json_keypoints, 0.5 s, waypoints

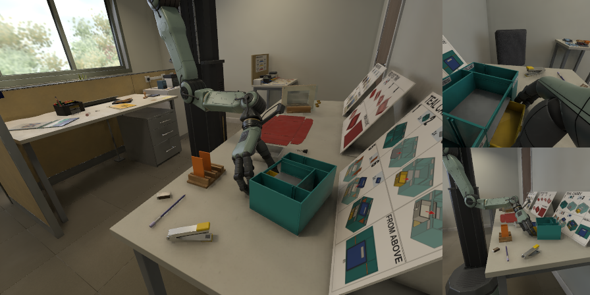R 338 566 809, 12 49 -86, 97 -22 0, 106, tips 19 -6 149, 30 119 150, 8 118 150, -13 48 80. Base. Camera 820 756 1154, -75 -52 -41, -55 84 -7
{"arm": {"points": [324.4, 507.1, 912.6, 277.2, 580.3, 808.9, 399.7, 552.2, 809.5], "thumb": [19.2, -6.4, 149.0], "index": [30.4, 118.6, 150.3], "middle": [8.1, 118.2, 149.8], "ring": [-13.3, 48.3, 79.5]}, "base": [0.0, 0.0, 0.000]}

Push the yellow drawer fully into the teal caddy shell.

{"arm": {"points": [301.1, 472.9, 913.8, 249.6, 542.6, 809.8, 372.9, 521.5, 809.9], "thumb": [19.2, -6.3, 149.0], "index": [30.3, 118.5, 150.3], "middle": [8.0, 118.5, 149.8], "ring": [-13.3, 48.3, 79.8]}}
